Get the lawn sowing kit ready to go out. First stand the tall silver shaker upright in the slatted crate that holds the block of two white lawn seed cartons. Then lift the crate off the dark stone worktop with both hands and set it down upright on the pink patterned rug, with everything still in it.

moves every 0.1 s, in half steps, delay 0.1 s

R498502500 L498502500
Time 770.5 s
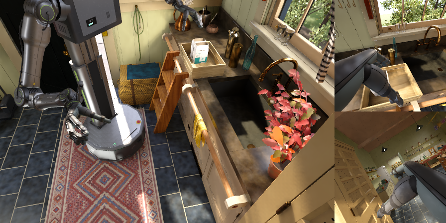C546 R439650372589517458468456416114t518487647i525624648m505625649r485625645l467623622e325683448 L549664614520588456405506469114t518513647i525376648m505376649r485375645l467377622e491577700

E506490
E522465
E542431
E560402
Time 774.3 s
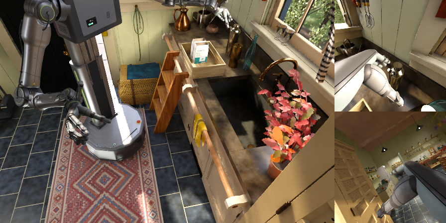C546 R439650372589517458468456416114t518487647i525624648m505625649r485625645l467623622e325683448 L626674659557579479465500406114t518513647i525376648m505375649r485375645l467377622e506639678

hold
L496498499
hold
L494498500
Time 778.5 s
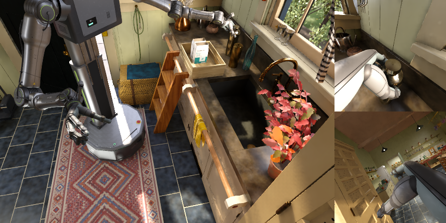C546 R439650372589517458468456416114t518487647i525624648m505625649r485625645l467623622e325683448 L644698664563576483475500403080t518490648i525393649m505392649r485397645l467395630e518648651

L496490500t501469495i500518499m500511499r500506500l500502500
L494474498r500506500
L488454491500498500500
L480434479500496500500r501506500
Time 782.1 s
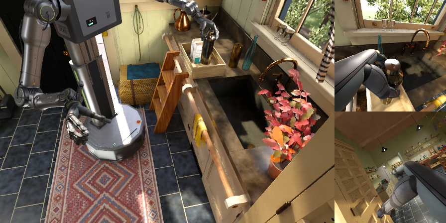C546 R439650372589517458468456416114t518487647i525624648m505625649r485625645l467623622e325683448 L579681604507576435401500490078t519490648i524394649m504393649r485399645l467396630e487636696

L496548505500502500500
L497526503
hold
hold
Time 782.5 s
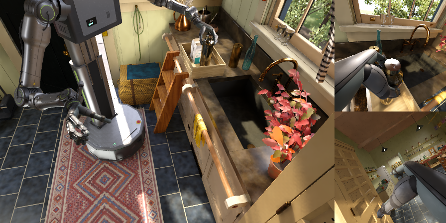C546 R439650372589517458468456416114t518487647i525624648m505625649r485625645l467623622e325683448 L579688605505576435400500492078t519490648i524394649m504393649r485399645l467396630e484644694

hold
L497506503
L496514505
L495522507
L495524507
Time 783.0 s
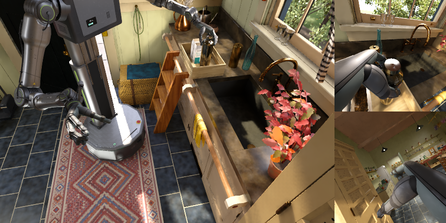C546 R439650372589517458468456416114t518487647i525624648m505625649r485625645l467623622e325683448 L579690605505576435400500492078t519490648i524394649m504393649r485399645l467396630e484645693

L495526507t500469496r500504499
L496526505
L497522503
L497518501
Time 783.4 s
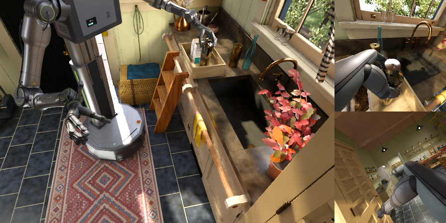C546 R439650372589517458468456416114t518487647i525624648m505625649r485625645l467623622e325683448 L579695606505576435400500492079t519490648i524394649m504393649r485399644l467396630e482648692

L498512499
hold
hold
hold
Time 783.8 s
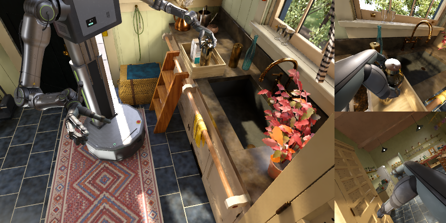C546 R439650372589517458468456416114t518487647i525624648m505625649r485625645l467623622e325683448 L579696606505576435400500492078t519490648i525394649m504393649r485399644l467396630e481650691

hold
Lt499484499i500509500m500505500r500502500
Lt499500500i499500500m500500501r500500501
L497504501t500501500i500499500m500499500r500499500l500499500
hold
Li500499500m500499499r500499500l500498500
Lt499500500i500499500m500499500r500498500
Lt499504500i500495500m500495500r500495500l500496499
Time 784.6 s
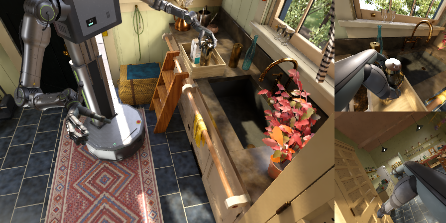C546 R439650372589517458468456416114t518487647i525624648m505625649r485625645l467623622e326683448 L579697606505576435400500492083t519492648i525392649m504391649r485398644l467394630e481651691

Lt499512499i500492500m500492500r500489500l500492497
Lt499513499i500492500m500490500r500488500l500490496
Lt499511500i500495501m500491500r500489500l500491496
Lt500505500i500495500m500496500
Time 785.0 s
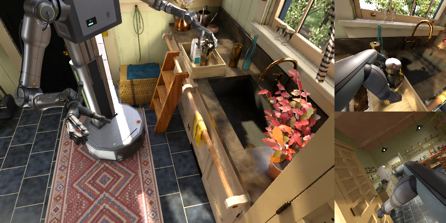C546 R439650372589517458468456416114t518487647i525624648m505625649r485625645l467623622e326683448 L579697606505576435400500492105t518505647i525383649m504381649r485385645l467385626e481651691

Li500498500
L499496504i500500499m500502500r501499500
L498488510i500502499m500502500
L496476520m500502500
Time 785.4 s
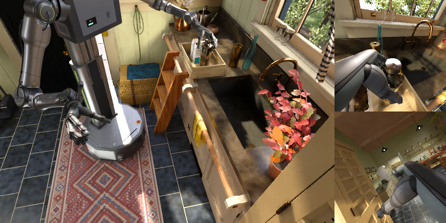C546 R439650372589517458468456416114t518487647i525624648m505625649r485625645l467623622e325683448 L579697606505576435400500492109t518507648i525381649m504380649r485381645l467381625e481650691

L495466530
L493456538i500499500
L493446545
L492444548
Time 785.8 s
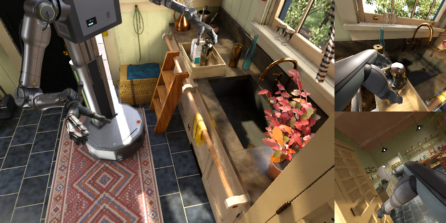C546 R439650372589517458468456416114t518487647i525624648m505625649r485625645l467623622e325683448 L578690612505576435400500492109t518507648i525381649m504381649r485381645l467381625e482642696

L492446546
L494458536
hold
L498492506
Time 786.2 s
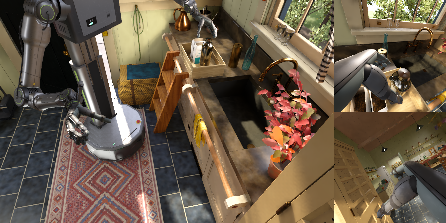C546 R439650372589517458468456416114t518487647i525624648m505625649r485625645l467623622e325683448 L577681620505576435400500492109t518507648i525381649m504381649r485381645l467381625e482623704

hold
hold
Rt500503501i500497501m500497500r500497500l500498501 L498500516503504493500t500495500i500506500m500504500r500504500
Rt500507501i500493501m500493500r500493500l500495503 L496502533506506485500t500491500i500509500m500507500r500507500l500502501
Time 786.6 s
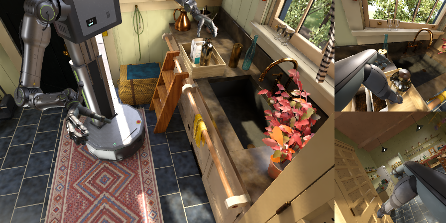C546 R439650372589517458468456416114t518487647i525624648m505624649r485625645l467623622e326683448 L578681620505576435400500492108t518507648i525381649m504381649r485381645l467381625e483621704

Rt500510501i500490501m500490500r500491500l500493504 L496504543510508480500t500489500i500510500m500510500r500510500l500505502
Rt500510500i500490500m500490500r500490500l500493503 L494504543510508480500t500489500i500510500m500510500r500510500l500506503
Rt500510500i500491499m500490500r500490500l501493503 L495504541508508480500t500490500i500510500m500511500r500510500l500505502
Rt500510500i500491500m500490500r500489500l500494502 L495502541507508481500t499489500i500511500m500511500r500510500l500506503
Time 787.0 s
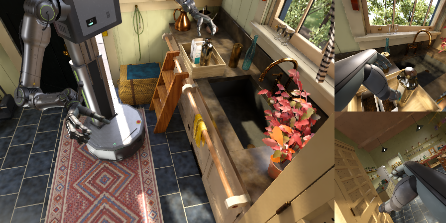C546 R439650372589517458468456416094t518500648i525611650m505613649r485613645l467612628e325683448 L578681627511578439401512497081t518493648i525395649m504393649r486393645l467386627e480617706

Rt500510500i500491500m500489500r500489500l500494502 L495504541509508482500t500489500i500510500m500511500r500510500l500507503
Rt500510500i500490500m500489500r500490500l499493501 L494504543508508484500t500489500i500510500m500510500r500511500l500509502
Rt500510500i500490500m500489500r500490500l499493500 L493504540508510484500t500490500i500510500m500510500r500511500l500510501
Rt500509500i500490500m500490500r500490500l499495499 L492504542510510485500t500491500i500510500m500510500r500511500l500509499
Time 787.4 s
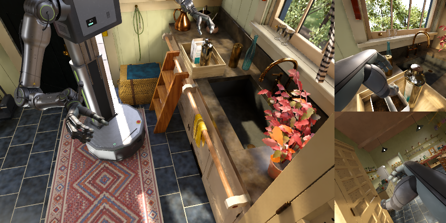C546 R439650372589517458468456416068t518512648i525598649m505598649r485599645l468600632e326683448 L577682635517580442403522503054t518480648i525409649m505408649r486407645l468398631e478613709

Rt500509500i500490500m500490500r500489500l500497498 L492506542511512483500t500493500i500504500m500505500r500505500
Rt500509500i500489500m500490500r500489500l500496499 L491508546511512483500t500499500i500503500m500505500r500504500l500505499
Rt500509500i500494500m500495500r500495500l500493499 L489510543513512484500t500498500l500505500
Rt500503500i500496500m500496500r500497500l500491500 L489510543512512485500m500501500l500508500
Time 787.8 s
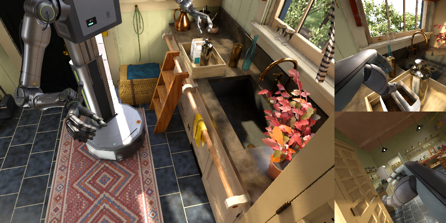C546 R439650372589517458468456416043t518524648i525585650m505585649r485585645l467593630e326683448 L576683643521582446406532512039t518473648i525416649m505416649r486415645l467407630e476610710

Rm500499500l500496500 L488510541512512485500t501491498i500504499m500502499l500507500
Rt500503499i500497499m500498499l500497500 L487512538512510485500t500499500i500501500m500501500l500501500
Rt500502500i500500499m500499500 L487516538514510486500t500498500i500501500m500501500l500501500
Rt500502500i500499500 L485518537514510486500t499504501i500498501m500499501l500501500
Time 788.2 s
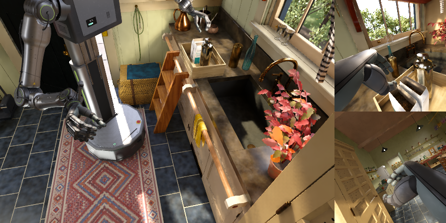C546 R439650372589517458468456416036t518528648i525581649m505583649r485584645l467586630e326683448 L575685651525584451410539521033t518469647i525419648m505418649r486416645l467413630e473608711

Rt500505499i500498500m500499500 L485520537515510489500
Rt500501500i500501500m499500500 L484520535515510489500
Rt500499500m500501500 L485520533514510491500
Rm500501500 L486522531514510491500
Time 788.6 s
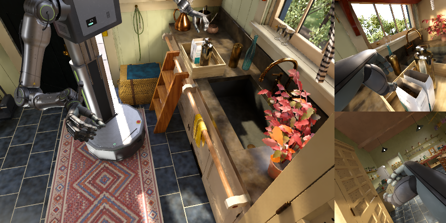C546 R439650372589517458468456416034t518530648i525582649m504582649r485584645l467586630e326683448 L573689657528586458415543530037t518471648i525417649m505417649r486416645l467414630e471609712

L486524531514510491500
L484526530517510490500
L482528529517512490500
L483532528520512488500
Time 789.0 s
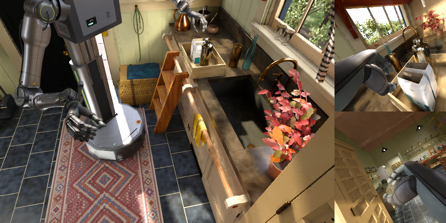C546 R439650372589517458468456416036t518529648i525583649m505583649r485584645l467586630e326683448 L570693663531588464420545540037t518471648i525417649m505417649r486416645l467414630e469611713

L483532526520514488500
L485528522519514490500
L484526518519514490500
L486524514517516490500
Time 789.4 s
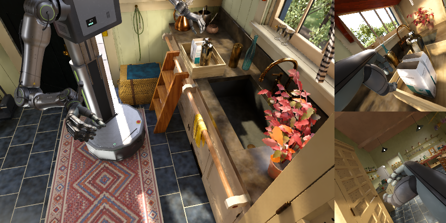C546 R439650372589517458468456416036t518529648i525583649m505583649r485584645l467586630e326683448 L568698668534589472427545552037t518471648i525417649m505417649r486416645l467414630e466614714

L486522509517518490500
L486520507517520490500
L488518504517518490500
L489514500517518490500
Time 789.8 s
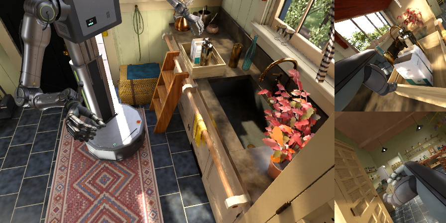C546 R439650372589517458468456416036t518529648i525583649m505583649r485584645l467586630e326683448 L566702670538590477436543564037t518471648i525417649m505417649r486416645l467414630e465617713

L491512496514520491500
L490512494517524490500
L488518487525536486500
L486522481533550481500
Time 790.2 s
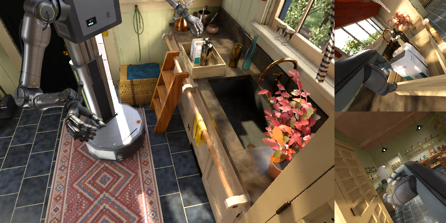C546 R439650372589517458468456416036t518529648i525583649m505583649r485584645l467586630e326683448 L565705670541589481449539576037t518471648i525417649m505417649r486416645l467414630e465619713

L488526480540560479500
L491526484540560481500
L495520491529540488500
L495510496515520495500
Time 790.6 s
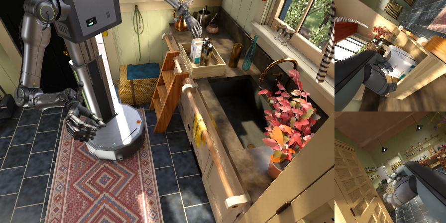C546 R439650372589517458468456416036t518529648i525583649m505583649r485584645l467586630e326683448 L564709667546588487483523596037t518471648i525417649m505417649r486416645l467414630e467623711

hold
hold
hold
hold
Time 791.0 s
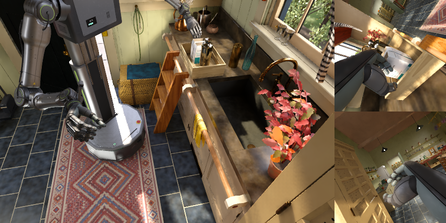C546 R439650372589517458468456416036t518529648i525583649m505583649r485584645l467586630e326683448 L563710667547588488488520597037t518471648i525417649m505417649r486416645l467414630e469624710

hold
R494502498
R494504500
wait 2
R496502499
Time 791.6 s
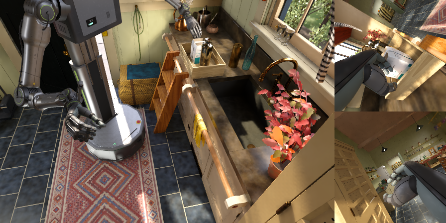C546 R438650372589517458468456416036t518529648i525583649m505583649r485584645l467586630e325683448 L563710667547588488488520597037t518471648i525417649m505417649r486416645l467414630e469624710

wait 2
L502518501497500501500
L507538503496500505500
L517562505492500514500
L526576506490502524500
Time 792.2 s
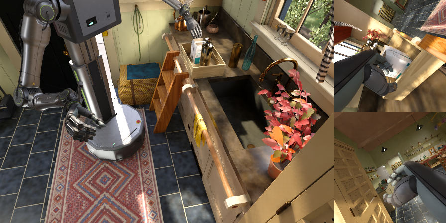C546 R438650372589517458468456416036t518529648i525583649m505583649r485584645l467586630e325683448 L564714667545588486488521597037t518471648i525417649m505417649r486416645l467414630e469628709

L532574506490502526500
L536564506490500526500
L535548505492500520500
L531536504494500515500
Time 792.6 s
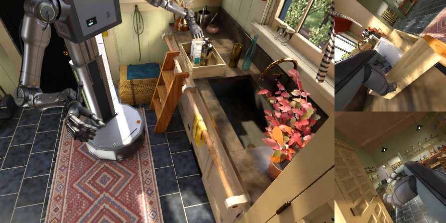C546 R439650372589517458468456416036t518529648i525583649m505583649r485584645l467586630e325683448 L570726668531593479485526595037t518471648i525417649m505417649r486416645l467414630e478645697

L518522503498500510500
L508510501
hold
Lm500500499
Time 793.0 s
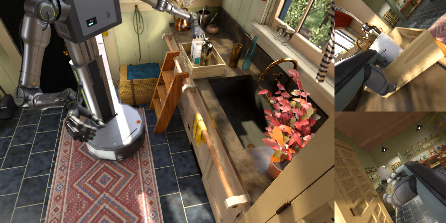C546 R438650372589517458468456416036t518529648i525583649m505583649r485584645l467586630e325683448 L573730668525594477484528595037t518471648i525417649m505417649r486416645l467414630e488651687

hold
hold
hold
Lm500499501
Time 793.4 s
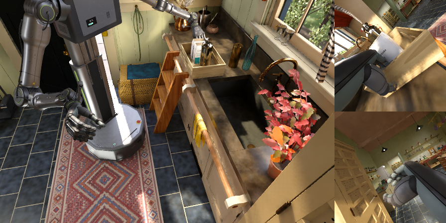C546 R438650372589517457468456416036t518529648i525583649m505583649r485584645l467586630e325683448 L573730668525594478484527595036t518472648i525417649m505418648r486416645l467414630e488651686

L499500502
hold
hold
hold
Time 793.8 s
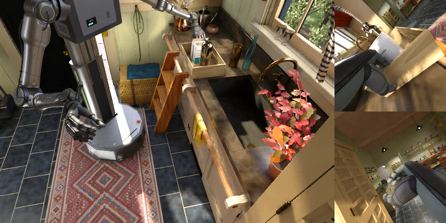C546 R438650372589517458468456416036t518529648i525583649m505583649r485584645l467586630e325683448 L573730668525594478484527595037t518472648i525417649m505417649r486416645l467414630e488651686

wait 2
R496506499
R496510499e501508496 Le496500511
R496516499e501514496 L497498501
R496520500e502518494 Le490504520
R496524500e501520496 Le492504520
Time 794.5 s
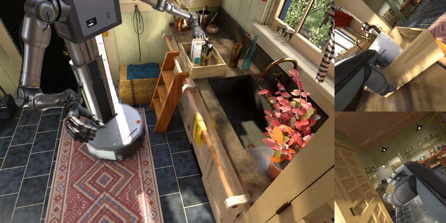C546 R438651372589517458468456416036t518529648i525583649m505583649r485584645l467586630e325684448 L573731668525594478484527595037t518472648i525417649m505417649r486416645l467414630e487651687

R496528500e501526496 Le492506520
R496534499e503530497 Le491506522
R498536499e504534495 Le490506526
R498540499e504536495 Le490506526
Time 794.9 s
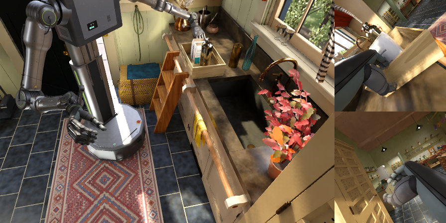C546 R438656372589517457468456416036t518529648i525583649m505583649r485584645l467586630e325689448 L573730669525594478484527595037t518472648i525417649m505417649r486416645l467414630e486653691

R498544499e502540494 Le490508526
R496546499e501542496 Le492506527
R496550499e501546496 Le492506527
R496552499e501548496 Le493504528
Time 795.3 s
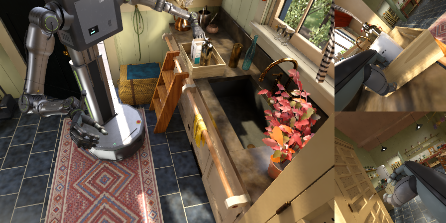C546 R438663372589517458468456416036t518529648i525583649m505583649r485584645l467586630e325696448 L573730669525594478484527595037t518472648i525417649m505417649r486416645l467414630e484654695

R496554499e501550496 Le494504526
R496554500e501550496 Le495502524
R496556500e503550499 Le496502522
R497558501e502550501 Le498500521
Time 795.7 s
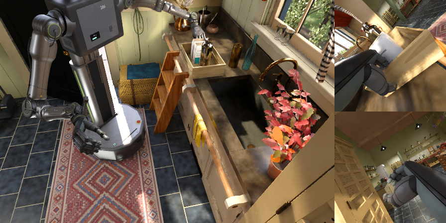C546 R438673372589517457468456416036t518529648i525583649m505583649r485584645l467586630e325706448 L573730669526594478483527595037t518472648i525417649m505417649r486416645l467414630e483656700

R498558499e504550501 Le499500519
R498558499e503550499 Le500498517
R496556499e503550499 Le500496517
R496556499e501550498 Le500496515
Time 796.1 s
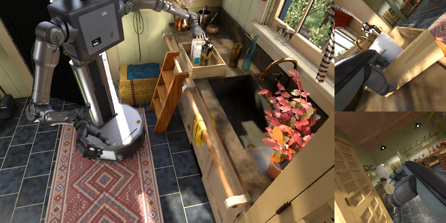C546 R438683372589517457468456416036t518529648i525583649m505583649r485584645l467586630e325715448 L573730669526594478483527595037t518472648i525417649m505417649r486416645l467414630e482656703

R498552499e501548496 Le501494513
R498550499e501548496 Le502492512
R498548499e502546494 L496500499e503492510
R496546500e500546494 Le503490508
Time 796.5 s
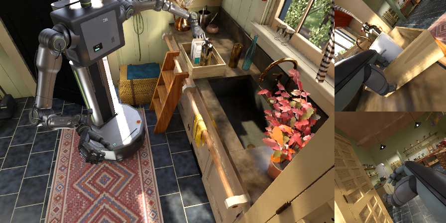C546 R438692372589517458468456416036t518529648i525583649m505583649r485584645l467586630e325724449 L573730669526594478484527595037t518472648i525417649m505417649r486416645l467414630e482656706

R496544500e501546492 Le504490506
R497542501e500544489 Le506488502
R498538499e501540492 L498502499e506488500
R498534499e502532494 Le507488498
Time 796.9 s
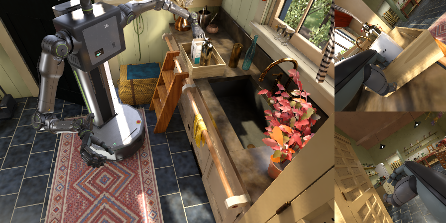C546 R438700372589517458468456416036t518529648i525583649m505583649r485584645l467586630e325733448 L573730669526594478484527595037t518472648i525417649m505417649r486416645l467414630e483654707

R496530499e501526496 Le505490498
R496526499e501522496 Le505490498
R496524499e501518496
R496518499e501514496
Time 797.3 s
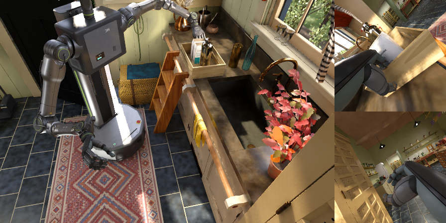C546 R438705372589517458468456416036t518529648i525583649m505583649r485584645l467586630e325738447 L573730668526594478484527595037t518472648i525417649m505417649r486416645l467414630e483653707

R498512499
R498508499
hold
hold
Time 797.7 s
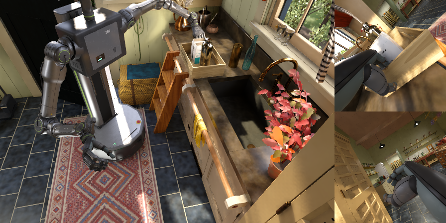C546 R438707372589517458468456416036t518529648i525583649m505583649r485584645l467586630e325740447 L573730668526594478484527595037t518472648i525417649m505417649r486416645l467414630e484652706

hold
R518502516491492501500 Lt500497500i500503500m500504500r500503500l500503500
R541500531482482502500 Lt500495500i500505500m500506500r500505500l500505500
R561498546475474503500 L503502493500502500500i500505500m500506500l500505500
R568498551471472503500 L508502486t500496500i500505500m500506500r500505500l500505500
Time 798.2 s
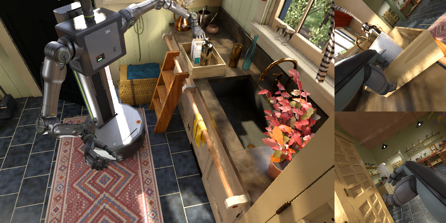C546 R442707375591516461472452417036t518529648i525583649m505583649r485584645l467586630e327742449 L573730668526594478484527595031t518469648i525420649m505420649r486419645l467417630e484652706

R567498553470472505500 L516500476500504500500t500496500i500505500m500506500r500505500l500505500
R566498552470472505500 L521500469500506500500t500496500i500505500m500506500r500505500l500505500
R563498548472474506500 L528498457498510499500t499500500i500506500m500506500r500505500l500505500
R559500547474476505500 L534502447498510499500t499498499i500506500m500506500r499505500l500505500
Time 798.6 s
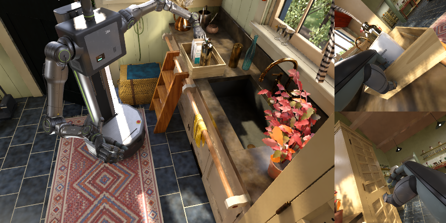C546 R454706384596513474487437423036t518529648i525583649m505583649r485584645l467586630e334746452 L575730666525594477486527595024t519469649i525426649m505429649r486426645l467424630e485657706

R556500544476478506500 L538502438498512499500i500506500m500506500r500505500l500505500
R552500542477478504500 L540502432498512499500i500506500m500506500r500505500l500505500
R549502539477480504500 L539502429498512499500t500494499i500506499m500505499r500505500l500505500
R547500538477480504500 L537502429498512499500t500493499i500501499m500501499r500506500l500505500
